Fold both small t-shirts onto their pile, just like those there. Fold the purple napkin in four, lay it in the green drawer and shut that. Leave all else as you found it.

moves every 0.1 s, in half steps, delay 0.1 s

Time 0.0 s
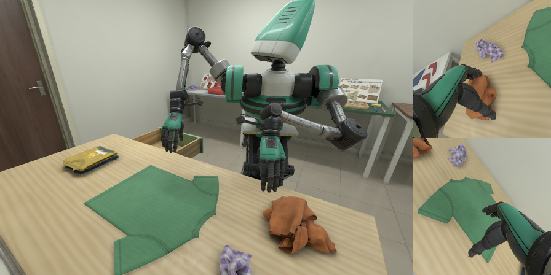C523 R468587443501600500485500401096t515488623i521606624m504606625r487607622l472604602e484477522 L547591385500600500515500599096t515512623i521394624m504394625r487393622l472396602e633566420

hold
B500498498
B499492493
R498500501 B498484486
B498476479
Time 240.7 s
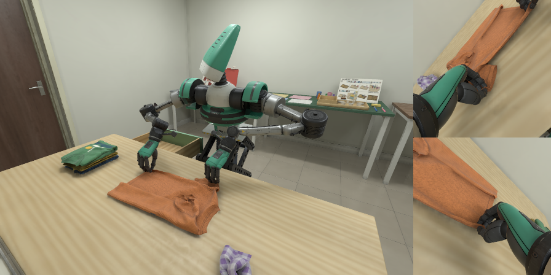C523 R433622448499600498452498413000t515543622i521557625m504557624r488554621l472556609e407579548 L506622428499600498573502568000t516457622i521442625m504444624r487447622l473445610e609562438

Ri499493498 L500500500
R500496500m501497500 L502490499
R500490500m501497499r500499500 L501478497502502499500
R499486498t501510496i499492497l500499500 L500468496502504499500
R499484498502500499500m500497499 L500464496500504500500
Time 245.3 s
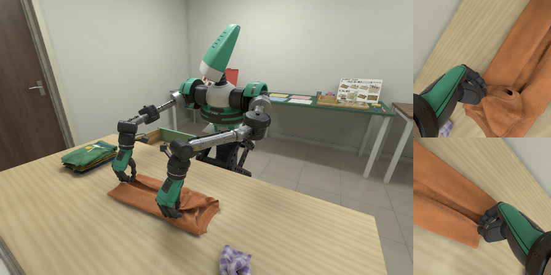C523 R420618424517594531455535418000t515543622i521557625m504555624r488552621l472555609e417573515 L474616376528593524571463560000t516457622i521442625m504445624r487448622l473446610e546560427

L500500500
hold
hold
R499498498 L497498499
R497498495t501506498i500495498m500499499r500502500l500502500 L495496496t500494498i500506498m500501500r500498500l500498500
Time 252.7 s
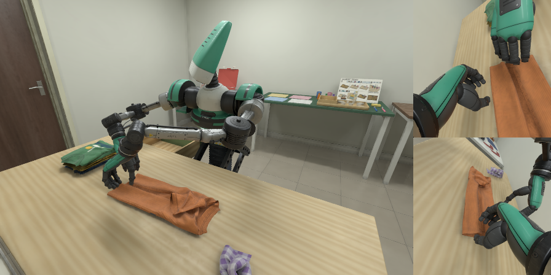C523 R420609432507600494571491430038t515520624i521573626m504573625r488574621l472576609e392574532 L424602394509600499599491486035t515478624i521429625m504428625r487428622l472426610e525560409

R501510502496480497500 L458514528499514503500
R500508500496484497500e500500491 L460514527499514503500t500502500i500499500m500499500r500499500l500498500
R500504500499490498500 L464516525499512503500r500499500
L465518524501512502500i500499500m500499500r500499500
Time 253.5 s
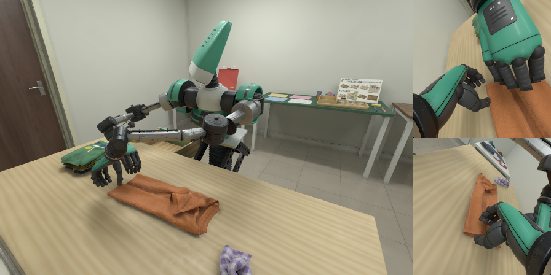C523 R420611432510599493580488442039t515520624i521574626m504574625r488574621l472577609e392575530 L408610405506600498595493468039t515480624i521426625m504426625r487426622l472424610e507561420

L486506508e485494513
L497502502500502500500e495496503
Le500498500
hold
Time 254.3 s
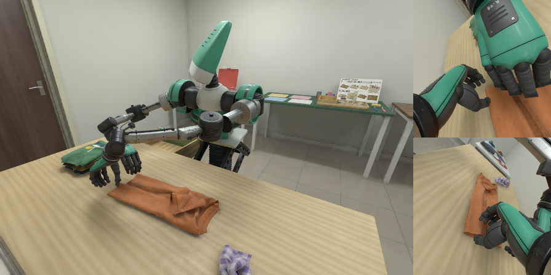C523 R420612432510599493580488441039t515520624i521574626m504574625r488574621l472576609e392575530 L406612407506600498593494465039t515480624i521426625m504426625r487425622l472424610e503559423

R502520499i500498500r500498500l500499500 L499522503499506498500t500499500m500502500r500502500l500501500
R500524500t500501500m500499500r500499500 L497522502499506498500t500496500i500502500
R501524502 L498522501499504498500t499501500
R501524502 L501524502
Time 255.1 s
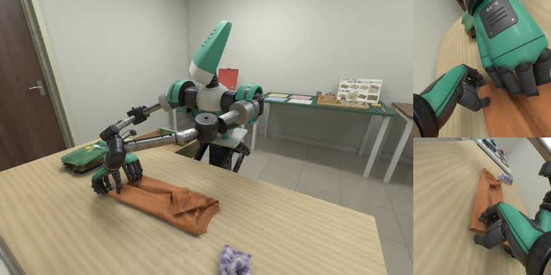C523 R420621432510599493580488442036t515521624i521572626m504572625r488573621l472575609e393579530 L405621407507600497592492461036t515479624i521427625m504428625r487427622l472425610e499562429

hold
hold
R502504499t500502500i500497499m500497500r500498500l501497500 L502502499t500498500i500502500m500503500r500503500l501502500
R503502498m500499500r500493500l501492500 L503502498i500501500m500501500r500505500l501506500
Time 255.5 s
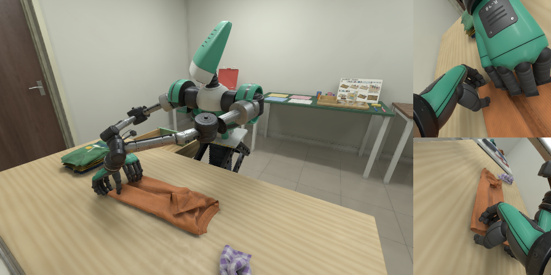C523 R420621432510599493580488441036t515521624i521572626m504572625r488573621l472575609e394579530 L405622407507600497592492461036t515479624i521428625m504428625r487428622l472425610e499563429

R505502497t501509499i500494499m500498499r500493500l500493500 L505502497t501491499i500505500m500502500r500505500
R505504497t501513498i500493499m500497499r500495500l500495500 L505502497t502484497i500509499m500504499r500504500l500505500
R505502497t502517496i500491498m500496499r500497500 L505502497t502481495i500511497m500506498
R503500498t501515496i500491498m500495499r500497500l500497500 L505500497t501485496i500509498m500506499r500503500l500504500
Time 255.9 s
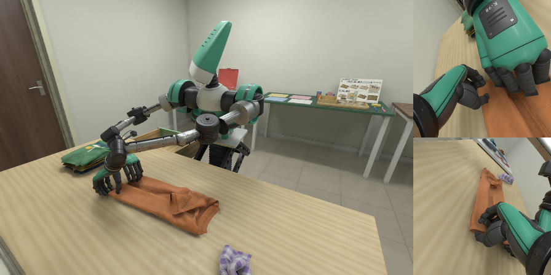C523 R421622431510599493580488442021t516531623i521564624m504569624r488565621l472567609e394579530 L406622407507600497592492461019t516467622i521435625m504432625r487434622l473431610e500563428

R503498498t501511496i500493498m500495499r500497500l500496500 Lt500491497i500506499m500505499r500504500l500504500
R503498498t500507498i500494499m500495499r500496500l500496500 L504498500t500495499m500504500r500504500l500504500
R503500498l500497500 Lt500495499i500504499m500504500r500504500l500503499
R503500498t500504499i500495499m500497500r500497500l500497500 L503500498t500494499i500505499r500503500l500503500
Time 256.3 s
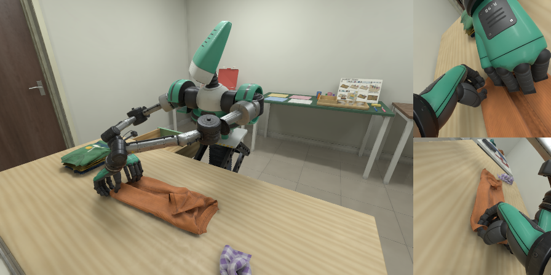C523 R422622431510599493580488442003t516542620i521557623m504562623r488561621l472563609e394579529 L407622406507600497592492461004t516458620i521440624m504438624r487438622l473436610e501564426

Rt500505499m500497500r500497500 Lt500494498i499506499m500503499r500503500l500503500
Rt501506498i499495499l500498500 L502500499t500493497i499507498m501504499r500503500l500503500
Rt501507498i499494499m500497500r500497500l500498500 Ll500503500
Ri500493498l500498500 Lt501492497i500507498r500502500
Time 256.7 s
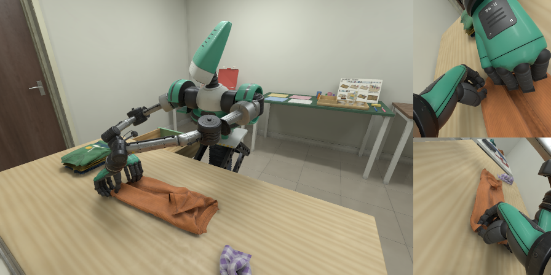C523 R422622431510599493580488442001t516543620i521557624m504560623r488558621l472560609e394579529 L407622406507600497592492461002t516457621i520441624m504440624r487442622l472440609e502564426

Rt501508498i500492498m500497500r500498500l500497500 Lm500503499
Rm500497499r500498500 Li500508498
Rt501509497i499491497m500497499r500498500l500498500 Lt501491497m500504499r500501500l500501500
Rt501510496i499490497m500497499r500497500l500498500
Li500509497m500504499r500501500l500501500
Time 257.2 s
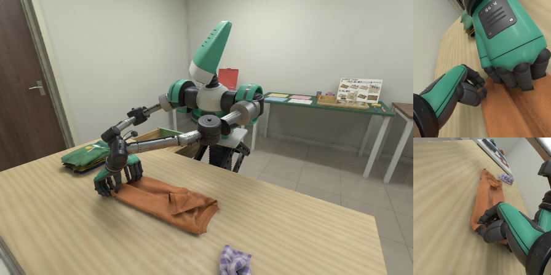C523 R422622431510599493580488442000t516543621i521556625m504557623r488555622l472557609e394579529 L407622406507600497592492461002t517458621i521441625m504441624r487444622l472442609e502564426

Rm501497500l500498500 Lt500490496m500504499r500501500l500501500
Rt501511496i500490496r500499500 Lr500501500
Rr500499500 Li499509497r500501500
Rm500497499r500499500 Lm500504498l500501500
R500498500t500507498i499493498m500499500r500501500l500501500
R498496501t500497501i500500499m500503501r500506500l500506500
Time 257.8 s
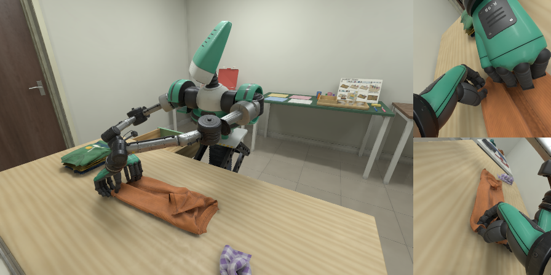C523 R422622431510599493580488442000t516543622i521556625m504555624r488552622l472554609e394579529 L407622406507600497592492461001t516458621i521441625m504442625r487445622l472443609e502564426

R497496502t499489502i500506500m500507501r500510500l500507500
R495496503t499490502i500504500m499504500r500506500l500506500
R496498505499500498500t499487502i500509501m499507501r500508500l500507500
Rt500495501i500503500m500503500r500503500
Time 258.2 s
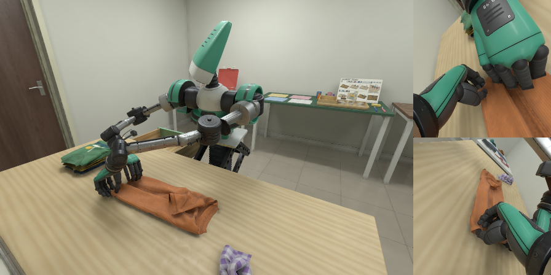C523 R421621431510599493580488442012t515534624i521561625m504561625r487561622l472562609e394579529 L407622406507600497592492461001t516458621i521441625m504442625r487445622l472444609e502564426

R497500502t500493500i500507500m500507500r500508500l501509500
R495500503t500499500i500501500m500502500r500502500l501503500
R496500505499500498500t500494500i500506500m500506500r500506500l500506500
R497500504t500494500i500506500m500506500r500505500l500505500
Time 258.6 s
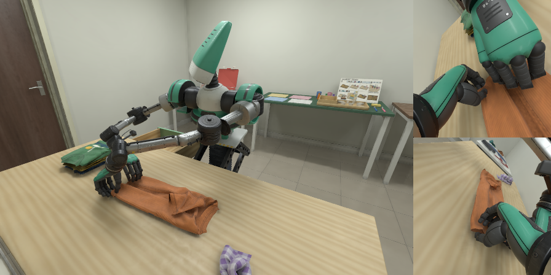C523 R420621432511599492580487442025t515527624i521566625m504567625r487567622l473569609e394579530 L407622406507600497592492461001t516458621i521441625m504442625r487445622l472444609e502564426

R498502501i500505500
R498504501
R500504500
R500506500
Lm500504499
hold
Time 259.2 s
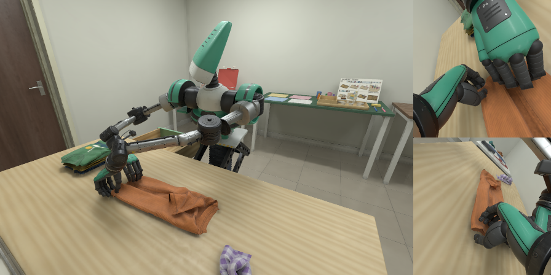C523 R420621432511599492580486442035t515522624i521572625m504573625r487572622l473574609e394579531 L407622406507600497592492461001t516458621i521441625m504442625r487445622l472444609e502564426

Lt501489496
Rt500498501 Li500510497m500505498r500501500
Rt500501500i500498500m500497500r500498500l500498500
R503506501499500498500t500504500m500499500r500495500l500495500 Ll500501500
R503506501498500497500t501510498i500495499m500498499r500495500l500495500 Lt500488496r500501500
R503506498497500495500t502517496i500492498m500496499r500496500l500496500 Li499510496m501505498
R503504498497500495500r500497500l500497500 Li499511496
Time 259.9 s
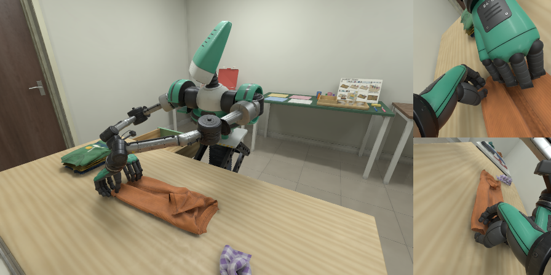C523 R420622432512599491580485442026t515528623i521568625m504570625r487568622l473569609e394579531 L407622406507600497592492461001t517457622i522441625m504442625r487447622l472445609e502564426

R503500498495500496500t501511497i500494499m500496499r500497500 Lt500488495
R502498499496500497500t500508498i500494499m500496499r500497500l500497500 Lm500506498l500501500
R502500499498500497500t500506498m500496499r500497500l500497500
R503500498498500497500t500505499i500496499m500496500r500497500l500497500
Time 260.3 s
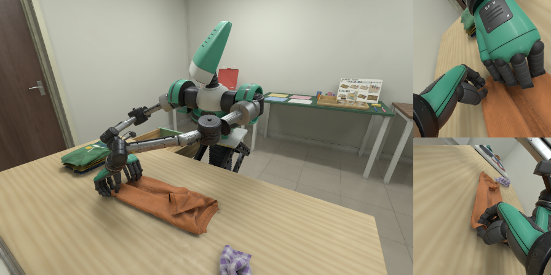C523 R421622432515598489579481442005t517543620i521560623m504565623r487564622l472566610e394580532 L407622406507600497592492461001t517457622i522441625m504442626r487447622l472445609e502564426

R503500498497500495500t500504499i499496499m500497500r500497500l500497500 Lr500501500
Rt500505499m500497500 Lt500487495
R502500499496500497500i500495499r500498500l500498500
R503500498496500497500t500506498i500494499m500497500r500498500l500498500 Li499512496
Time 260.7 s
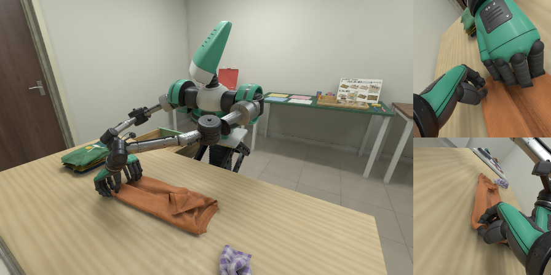C523 R421622431518598487579478443002t516544620i520560623m504561624r487561622l472563610e394581532 L407622406507600497592492461001t517457622i522441625m504442626r487448622l472446609e502564426

R502500499498500497500i500493499r500498500l500498500 Lm501506497
R500498500498500497500t501507498m500497500r500498500l500498500
Ri500492498r500498500l500498500
R500500500499500498500t501508497m500497499r500498500l500498500
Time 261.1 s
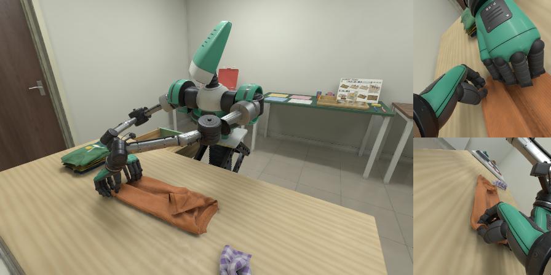C523 R422622431520597485578475443000t516544621i521559625m504559624r487558622l472560610e395581533 L407622406507600497592492461001t517457622i522441626m504442626r487448622l472446609e502564426

Rt501509497i499491497r500498500l500498500
Ri499491497m501497499r500498500
Rl500499500
Rt501510496m500497499l500499500
R500498500i500490497r500499500l500499500 L502500499
R502490499501500502500 L502492499
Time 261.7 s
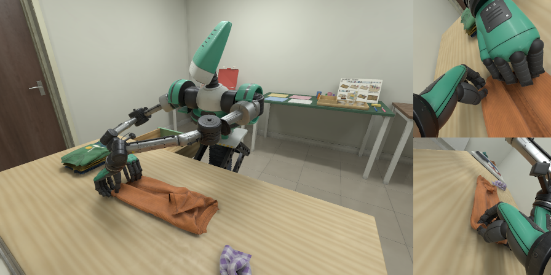C523 R422622431521597485578474443000t516544621i521559625m504558624r487555622l472558610e395582533 L407622406507600497592492461001t517457622i522441626m504442626r487448622l472446609e502564426

R502480499502500503500l500499500 L503482501
R503472498503500505500m500497500r500499500 L504472500e510482485
R505468497503500505500 L507466496500498500500
R510462497505500504500t501511496i499490496 L509462495
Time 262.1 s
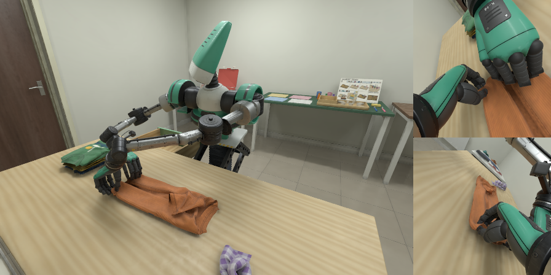C523 R422618431519597486579477443000t517544621i521558625m504557624r487554622l472556610e394580532 L408618406507600497592492461001t517457622i522441626m505442625r487448622l472446609e503562424

R513460495505500504500m501497499r500499500l501499500 L511460496
R514458492503500505500i499489497 L515456494
R517456490504500507500t501512495e494480481 L518456492500498500500
R524456489506500506500l500499500e494480473 L524456489501498502500
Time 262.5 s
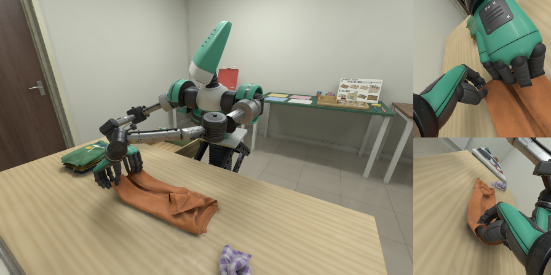C523 R424610430515598489579481442000t517544622i521559625m504556625r487553622l473556610e393578529 L410610405507600497592492462001t517457622i522441626m505442625r487448622l472446609e507558420

R529456486505500504500i500488496m500496499r500499500 L529458486
R531458482503500505500l500499500 L531462482503498501500
R531462482503500505500t501513495 L530462483
R531468485505500504500m500496498r500499500l500499500 L528466484
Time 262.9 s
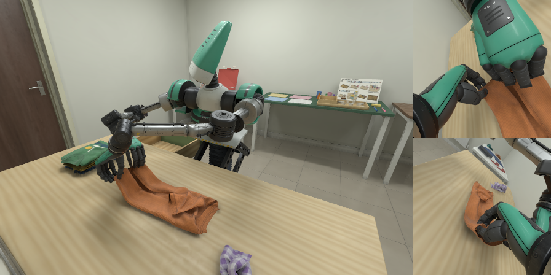C523 R429601427511599492580487442000t517543622i522558626m504555625r487553622l473555610e392574523 L416601402506600497593493463001t517457622i522441626m505442625r487448622l472446609e514556414

R525474488t501514495 L525474488500500500500
R514484492i498488495 L515484494
Rr500499500l500499500 L505494497
R500498500m500496498
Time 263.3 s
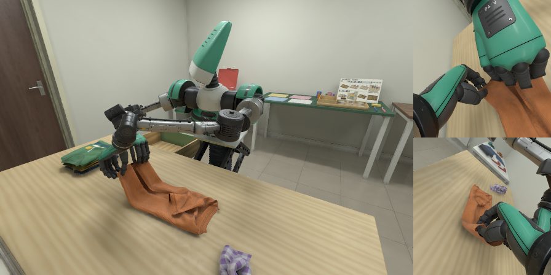C523 R435595424508599494580490441000t516544622i522558626m504555625r487552622l473554610e393573518 L421595399506600498593494464001t517457622i522441626m505442625r487448622l472446609e519554411

Ri499487495
hold
hold
R511492496501500502500 L510490497
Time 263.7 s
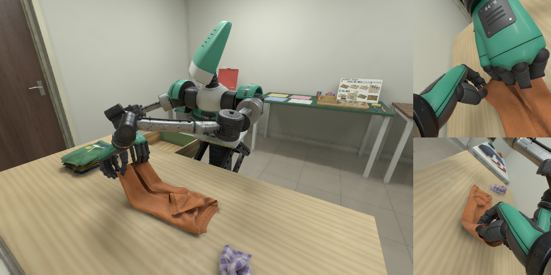C523 R435595424509599494580490441000t516544622i521559626m504555625r487551622l472553610e393573517 L421595399506600498593494464001t517457622i522441626m505442625r487448622l472446609e519554411

R520482491 L520482491501500502500
R529476486502500503500 L529478486
R532474484502500503500 L532478484501500502500e531490485
R534476483502500503500 L533476481e536486487
